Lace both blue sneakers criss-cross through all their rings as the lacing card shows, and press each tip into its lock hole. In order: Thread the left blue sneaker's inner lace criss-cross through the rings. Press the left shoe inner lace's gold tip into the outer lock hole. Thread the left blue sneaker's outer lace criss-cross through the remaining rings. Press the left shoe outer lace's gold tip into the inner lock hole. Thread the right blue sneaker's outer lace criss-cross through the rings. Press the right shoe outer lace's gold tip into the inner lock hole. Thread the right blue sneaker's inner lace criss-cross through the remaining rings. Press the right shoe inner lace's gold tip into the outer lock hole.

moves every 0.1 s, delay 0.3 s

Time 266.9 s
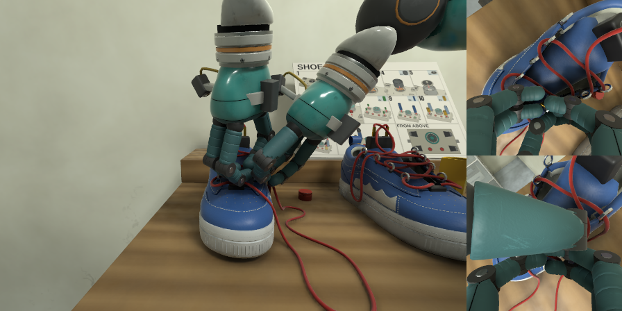C510 R511525316446582522555514582000t500494629i512506631m488507629e614477280 L505521318504593537567470568000t500508630i512493631m488491631e441427288 E500510

Lt500500499i500501499m500501499
Lt500498498i500503497m500504498
Lt500497497i500504497m500506498
Ri500496498 Lm500505498
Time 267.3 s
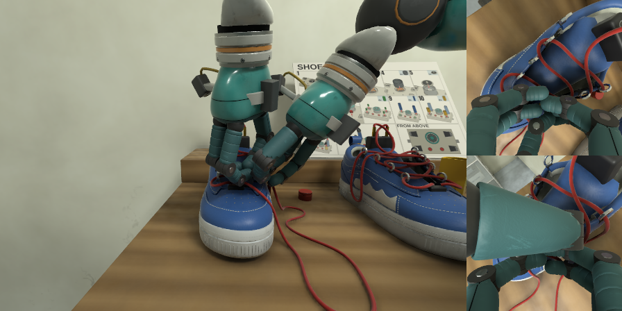C510 R511525316446581522555514582000t500494629i512506631m488507629e614477281 L505521318505593537567470568000t500505629i512496632m488491631e441427289 E500510

Rt500502498i500498498 Lt500497498
Rt500498499i500501499m500501501
Rt500495500i500504499m500503501
Rt500495500i500504500
Rt500496500i500504500m500502501
Rt500498500
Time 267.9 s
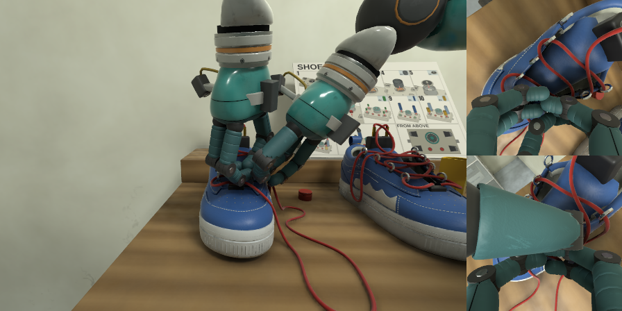C510 R511525316446581522555514582000t500494629i512506631m488508629e614477281 L505521318505593537567470568000t500505629i512497631m488492631e441427288 E500510

R502498499
R505495498t500499500i500503500m500502500
R506495498502501502500t500497500i500504500m500504500 L500500500502501503500
R507498498506502505500i500503500 L500500500504503506500
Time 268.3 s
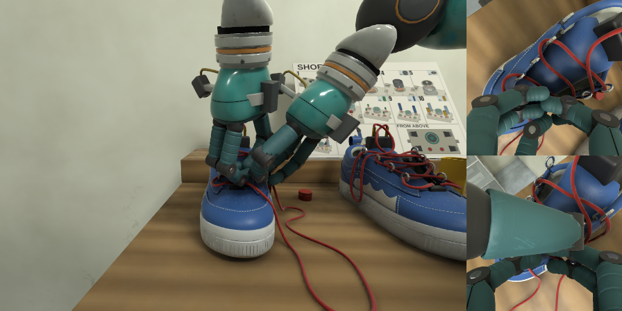C510 R511525316446581522555514582005t500488629i512510630m488510630e614477281 L505521318504593537567470568000t500505629i512497631m488493630e441427289 E500510

R507501498509504507500 L500500500505504509500
R506503498510505508500t500499500e515504483 L499499500506505510500
R506503498511505509500 L499499501506505511500m500502499
R506503499511505510500 L499500500506505511500t500498499i500502499e517500499
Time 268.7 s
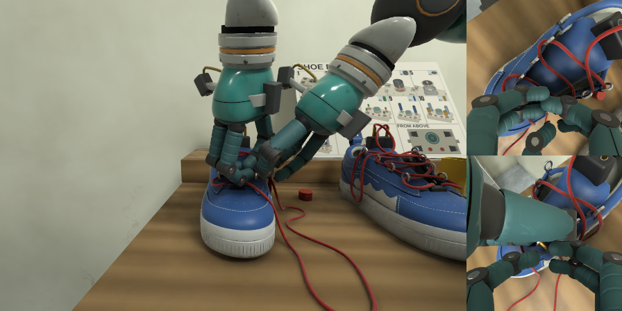C510 R513523315444578526556513582010t500486629i512514630m488513631e618476277 L505521318501592539569471566000t500505629i512497631m488493630e444426288 E500510

R506504499511505510500 L499500500506505511500m500501499e513506502
R506504498511505509500 L499499500506505511500
R504502498508503506500 L500499500504504507500
L500500501502502503500
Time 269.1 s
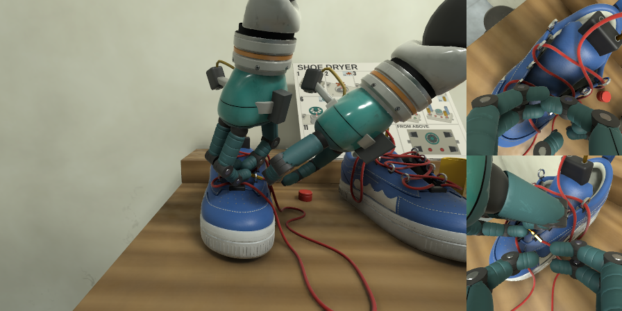C510 R516524315437565542561508579012t500485629i512514630m488514631e624480269 L504521318490588547578477558000t500505629i512497631m488493630e451426287 E500510

R500500501
hold
Lm500502499
L498499500t500497498i500503498
